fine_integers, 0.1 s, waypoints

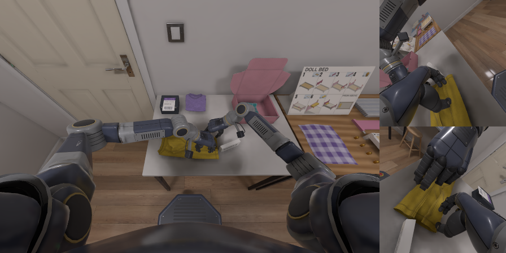R 474 -133 835, 0 0 -100, 1 100 0, 27, tips 15 26 124, 24 68 125, 6 68 125, -10 40 66, -21 39 60. L 375 -76 870, 0 1 -100, -7 100 1, 36, tips 16 -20 124, 24 -71 125, 6 -71 125, -10 -40 66, -22 -39 60. Base. Head 0 56. Camera 105 -1 1487, 56 0 -83, 0 -100 0
47383,-13288,83462,-141,-31405,21,2712,1457,2592,12416,2380,6788,12517,633,6820,12492,-963,4033,6598,-2093,3882,5970,37501,-7623,86952,1108,-31384,-89,3616,1550,-1988,12437,2367,-7087,12539,612,-7120,12543,-988,-4016,6641,-2156,-3926,5976,0,0,0,-4,9781

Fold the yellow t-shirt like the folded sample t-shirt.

47325,-13250,83249,-142,-31405,22,2679,1476,2614,12420,2377,6746,12515,630,6778,12488,-967,4049,6555,-2068,3875,5975,37446,-9252,86432,594,-31429,-13,3186,1549,-2278,12436,2367,-6896,12538,613,-6929,12544,-968,-3960,6722,-2105,-3848,6024,-43,60,6,-35,9786
